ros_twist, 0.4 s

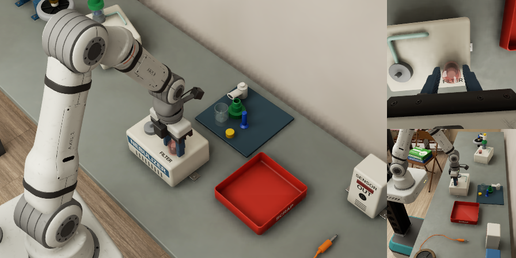R 441 112 924, 0 0 -100, 12 -99 0, 42. Base. Camera -69 -832 2229, 34 56 -76, 82 -57 -5

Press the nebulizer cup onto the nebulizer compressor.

twist: {linear: {x: 0.001, y: 0.000, z: 0.029}, angular: {x: 0.00, y: 0.00, z: 0.00}}
gripper: {position: 0.044}
cmd_vel: {linear: {x: 0.000, y: 0.000}, angular: {z: 0.000}}
